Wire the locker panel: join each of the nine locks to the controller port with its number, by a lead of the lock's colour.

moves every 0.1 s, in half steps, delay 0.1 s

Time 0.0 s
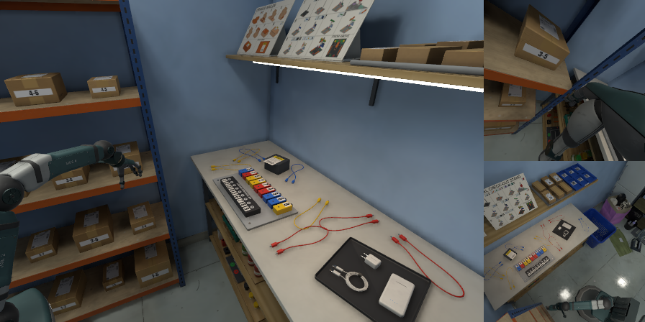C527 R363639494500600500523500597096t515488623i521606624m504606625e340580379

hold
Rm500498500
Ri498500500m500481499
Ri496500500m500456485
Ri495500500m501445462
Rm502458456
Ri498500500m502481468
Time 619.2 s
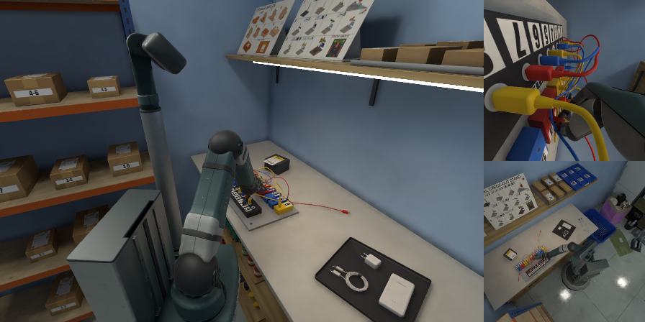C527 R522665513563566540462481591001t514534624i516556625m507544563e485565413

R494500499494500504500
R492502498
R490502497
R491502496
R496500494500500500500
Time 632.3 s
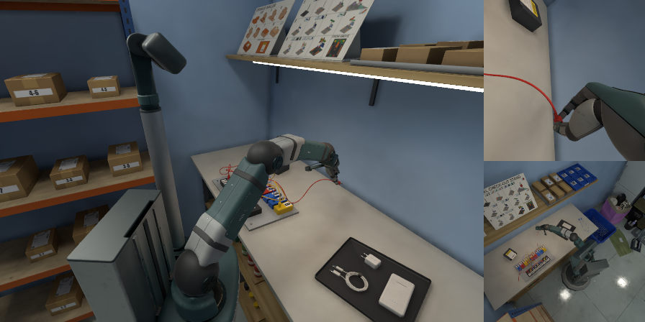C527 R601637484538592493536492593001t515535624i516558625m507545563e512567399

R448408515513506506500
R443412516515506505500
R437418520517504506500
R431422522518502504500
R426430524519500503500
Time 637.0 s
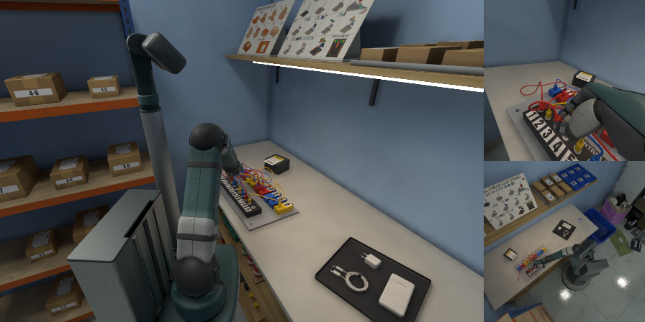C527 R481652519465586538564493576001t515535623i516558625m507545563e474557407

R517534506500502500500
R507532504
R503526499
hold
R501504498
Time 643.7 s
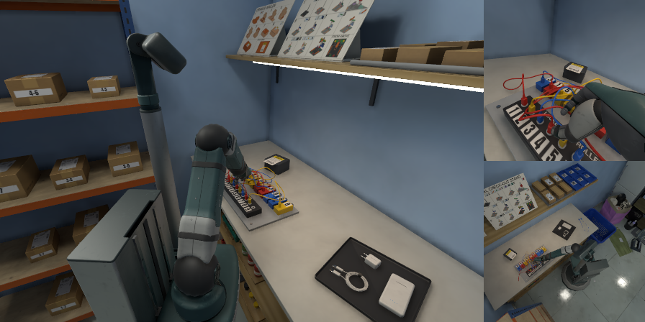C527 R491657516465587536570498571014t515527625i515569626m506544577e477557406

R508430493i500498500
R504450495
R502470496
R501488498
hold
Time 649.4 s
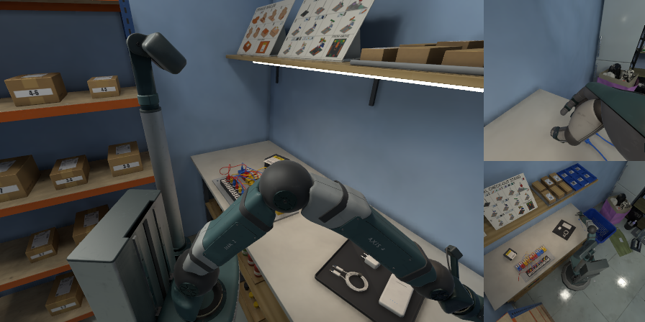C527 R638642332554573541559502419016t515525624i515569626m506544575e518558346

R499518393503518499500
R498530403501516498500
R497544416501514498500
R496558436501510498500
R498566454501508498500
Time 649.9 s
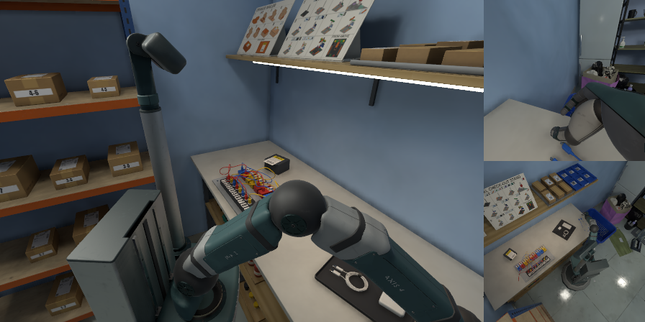C527 R638650305561572534545503411016t515525624i515569626m506544575e522564336

R499568470
R498564481500502500500
R497550487500502500500
R499532493
R500514496
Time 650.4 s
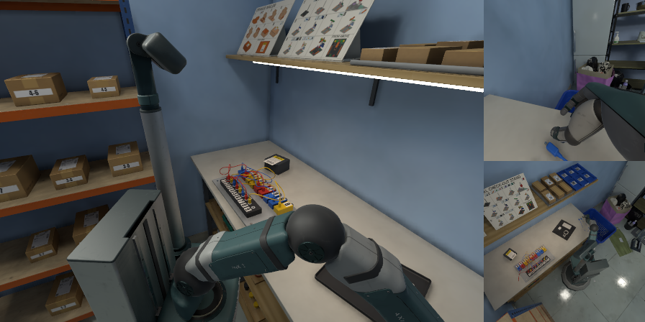C527 R638666297563571531541504409016t515525624i515569626m506544575e529573331

hold
R498500499
hold
R499500502
R499502506
R497508514500498500500
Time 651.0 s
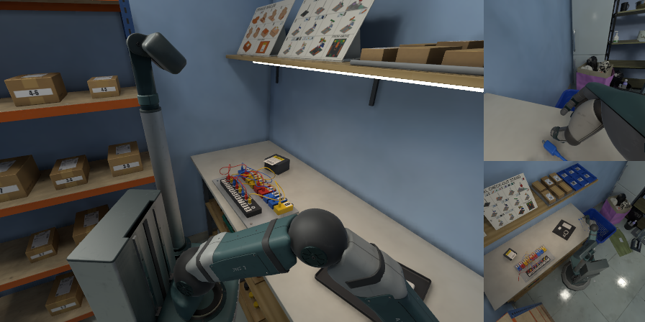C527 R638668297563571531541503409016t515525624i515569626m506544575e530574331

R496518527500496500500
R493526537500494500500
R493532532
R495534524500496500500
R497528514
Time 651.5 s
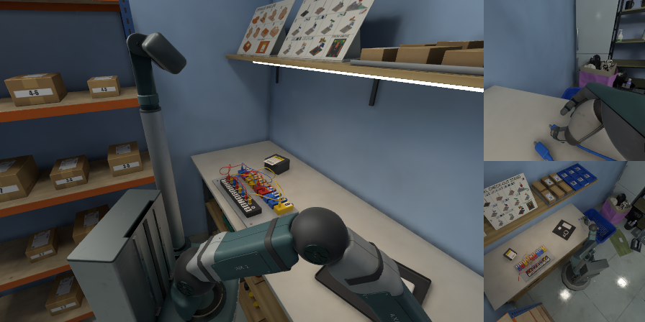C527 R637674304562571533544503410016t515525624i515569626m506544575e531575333

R499520506
R500510500
R500504500
hold
hold
Rt500505500i500494500
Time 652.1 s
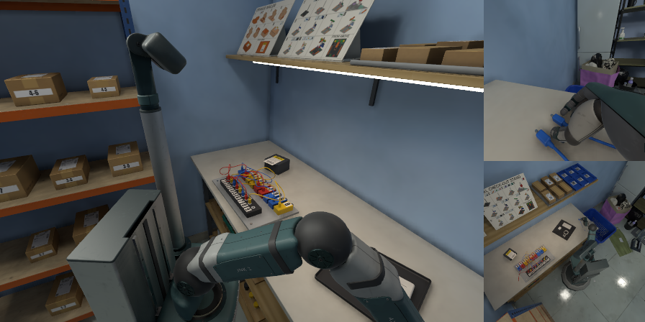C527 R636678306562571533545503411016t515525624i515569626m506544575e533577333

hold
Rt500505500i500494500
Rt500504500i500493500
Rt500504500i500493500
Rt500504500i501493499
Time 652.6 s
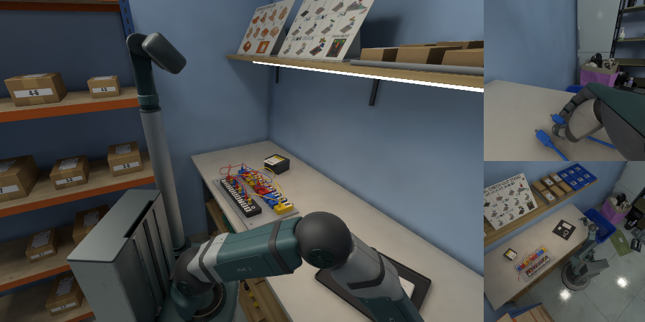C527 R636678306562571533545503411007t515531624i515562626m506544575e533577333

Rt500504500i501492499
Rt500503499i501494498m500500499
Rt501509497i502489496m500500497
Rt501514495i502486494
Rt501509497i501492497m500500497
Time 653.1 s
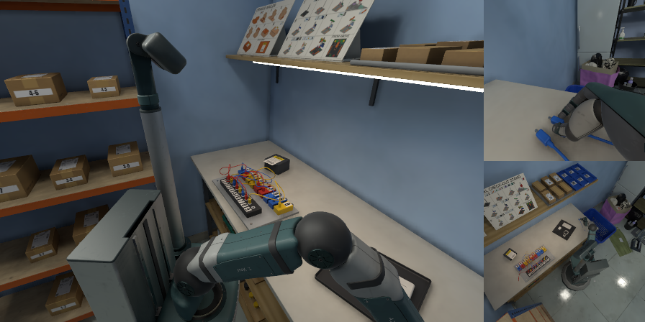C527 R636679306562571533545503411003t515532624i516556625m506544573e533577333

Rt501507498i501495498m500500497
Ri501494498m500500497
Rm500500497
Rt501506498m500500497
R500498500
R500494500m500500497
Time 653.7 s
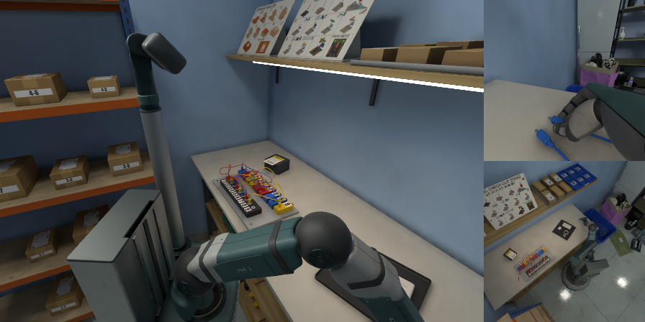C527 R636679306562571534545503411003t515533624i516557625m506544568e533577333

R500488500498500499500
R500476500497498501500
R500462500496498500500m500500498
R498448499494496499500
R497436501493496501500
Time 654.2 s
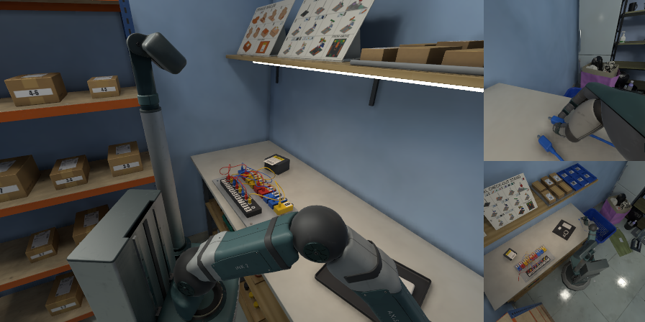C527 R636672306561572533546501411003t515533624i516557625m506544565e531574333

R497424501492494503500
R499412502492494503500
R499402502490492502500
R499394502488492501500
R497392501488492501500
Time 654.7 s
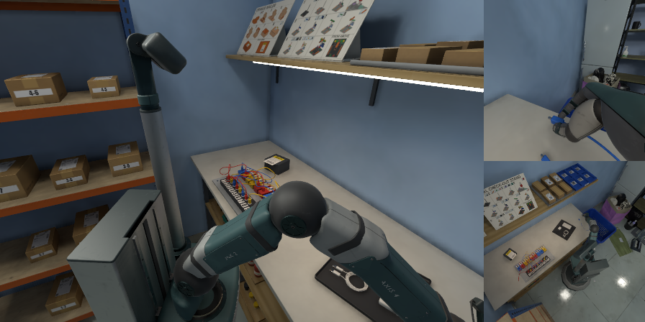C527 R636652306558575530551495414003t515533624i516557625m506544564e522563337

R497392501490492502500
R497394501490492502500
R498392504488492501500
R496392505487492500500
R496392505487492498500
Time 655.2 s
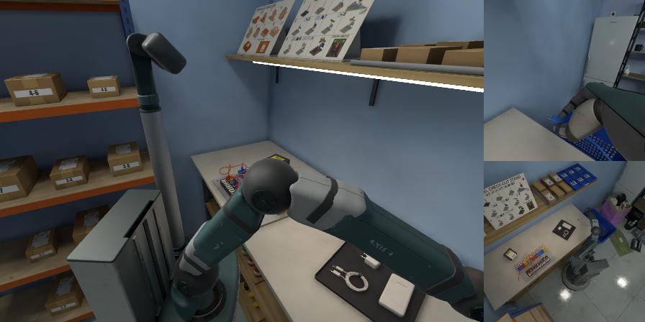C527 R635619306555579526558486420003t515533624i516557625m506544564e510553341

R495394506486492497500
R492394507482490496500
R489394508481490493500
R488394510482490491500
R488396510482492491500
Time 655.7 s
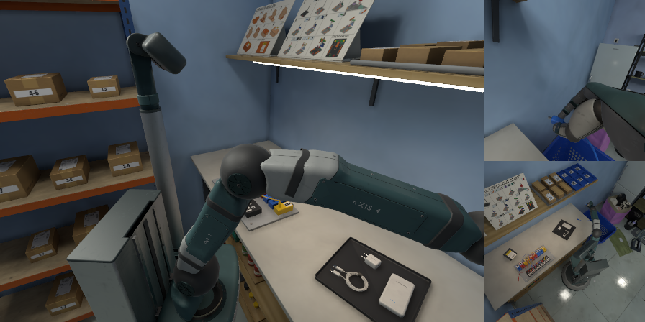C527 R632590307557580518563471428003t515533624i516557625m506544564e500548344

R490396511481492493500
R488394510481492493500
R488394510481492493500
R488394510481492493500
R490396511481492493500t502506498
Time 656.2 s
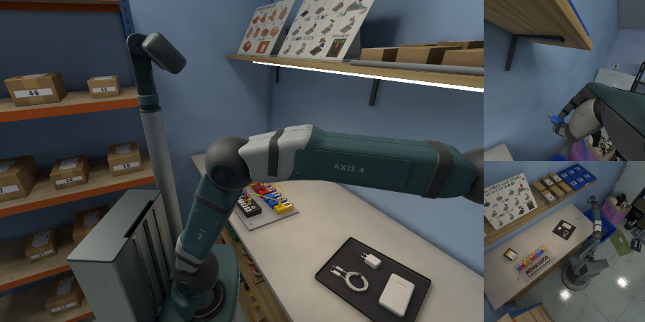C527 R629561309561579508566455440003t515533624i516557625m506544564e494545347

R488396512480492490500
R484398519480492490500
R474412539480490495500t501507499
R466430559481486497500t501509498i501491497
R458456580483484498500t501511498i501490497m500501499
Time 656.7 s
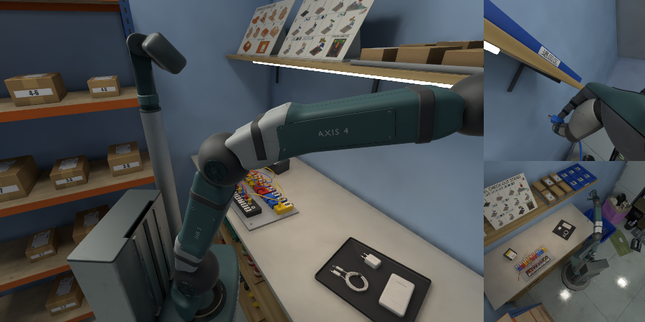C527 R624535316566575499567441456003t516533624i516557625m506544564e490544349

R455480592487482500500t501509498i501491498
R454492598488480501500t501507498i501493498
R454496598488480501500t501508498i502491497
R453496600488478501500t501510497i502489496
R453496600488478501500t501512496i502488495
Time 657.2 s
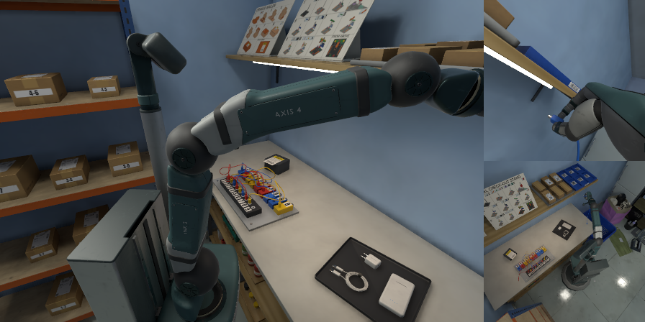C527 R612530340566575501573436476003t516533624i516557626m506545563e475540355

R453496600490478502500t501513496i502487495
R453496600490476502500t501515495i502486494
R455498600488476501500
R455498600488474501500
R457500601489474499500
